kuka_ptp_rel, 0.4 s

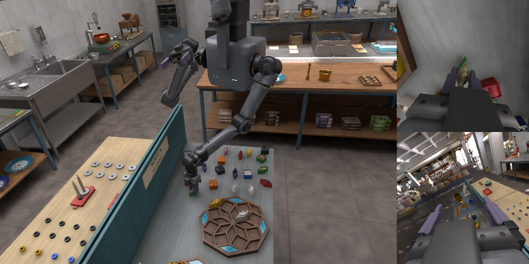R joints 55 1 -34 130 -2 -95 45, 502 -1 776, 95 30 -8, 27 -93 -26, 94. L joints 24 -11 -19 52 8 -78 7, 524 47 42, 0 0 -100, -12 -99 0, 30. Torso joints 603. Base. Camera 1296 796 1143, -63 -55 -55, -61 79 -8

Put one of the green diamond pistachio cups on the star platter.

R: PTP_REL {A1 -0.01, A2 -0.03, A3 0.04, A4 -0.01, A5 0.00, A6 0.01, A7 -0.06}
L: PTP_REL {A1 -6.31, A2 4.61, A3 1.14, A4 17.60, A5 4.92, A6 -9.96, A7 2.80}
L: GRIP(25.5)
